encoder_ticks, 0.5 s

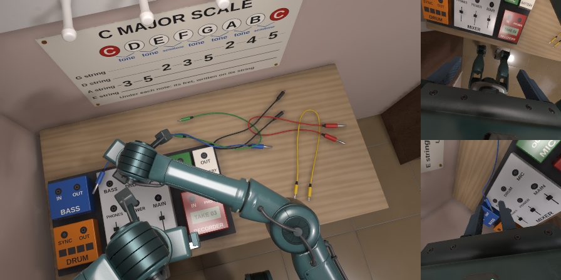R joints 105 -10 -94 48 -78 74 -74, 566 144 216, 24 28 -93, -69 -62 -37, 30. L joints 144 25 -106 95 -41 97 -114, 356 80 373, 0 0 -100, 0 -100 0, 110. Torso joints 385. Base. Camera 347 -16 1039, 27 -5 -96, -24 -97 -1
3246,1936,974,2597,1163,2886,1209,30,3692,2337,847,3130,1580,3146,749,110,385,0,0,2048

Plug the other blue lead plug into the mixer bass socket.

3277,1969,958,2592,1197,2967,1526,30,3692,2337,847,3130,1580,3146,749,110,385,0,0,2048
